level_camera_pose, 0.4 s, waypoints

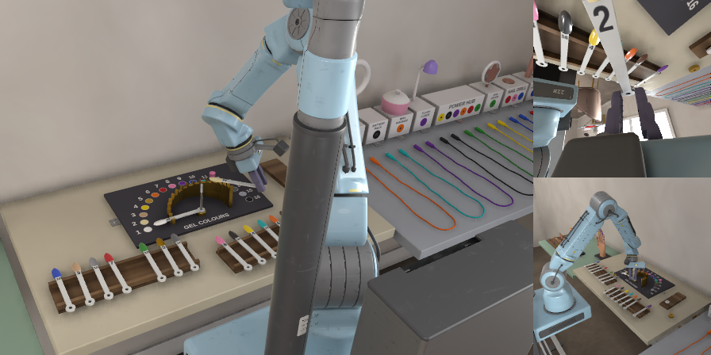R 49 750 1083, 46 88 -7, 15 0 99, 17. Base. Camera 1679, 5 56 83, 100 -8 0
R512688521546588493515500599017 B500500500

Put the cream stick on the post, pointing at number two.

R483688527544588516466500594000
